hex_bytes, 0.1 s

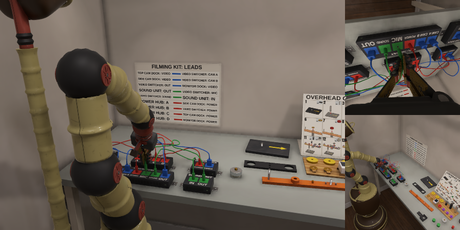R -132 575 1102, -5 85 52, -93 -23 28, 2. Base. Camera 1489, -1 33 94, 100 4 0

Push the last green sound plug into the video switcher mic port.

8097FC8077F77FA804F52800800800
